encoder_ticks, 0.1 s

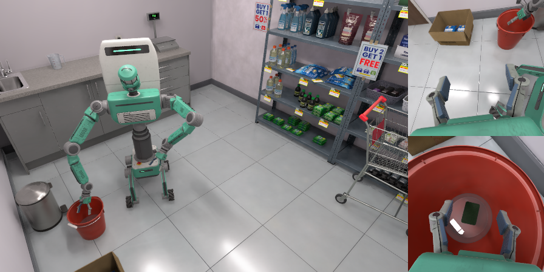R joints 48 41 50 61 -9 32 148, 435 -519 246, 53 -23 -82, -40 -92 0, 85. L joints 95 24 31 129 -17 48 118, 379 87 565, 47 -57 -67, -77 -64 0, 102. Torso joints 105. Base. Camera 1975 144 1955, -80 17 -57, 21 98 0
2598,2511,2621,2745,1948,2409,3736,85,3134,2322,2405,3511,1850,2595,3388,102,105,0,0,2048

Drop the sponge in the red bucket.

2670,2583,2604,2896,1960,2485,3690,85,3134,2322,2405,3511,1850,2595,3388,102,105,0,0,2048
